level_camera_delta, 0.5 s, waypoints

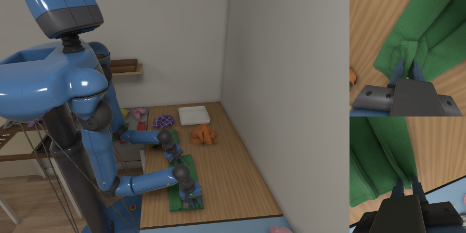R 66 867 606, 31 95 3, 95 -31 3, 24. L -13 861 867, 31 95 8, -79 31 -53, 24. Camera 895, -2 53 85, 100 5 0

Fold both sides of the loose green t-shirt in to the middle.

R504503499498500531506 L503502502484501529506
